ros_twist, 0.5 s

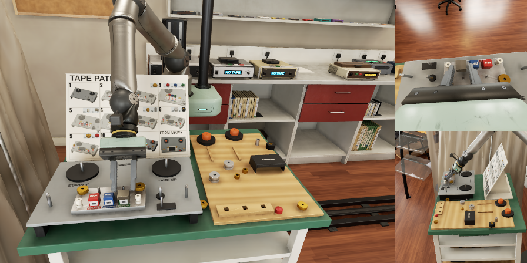R 713 -187 95, 70 0 -71, 0 -100 0, 33. Base. Camera 1234 -108 509, -88 17 -45, 16 99 5

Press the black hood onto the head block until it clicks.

twist: {linear: {x: -0.038, y: 0.059, z: 0.072}, angular: {x: 0.00, y: 0.08, z: 0.00}}
gripper: {position: 0.033}
cmd_vel: {linear: {x: 0.000, y: 0.000}, angular: {z: 0.000}}
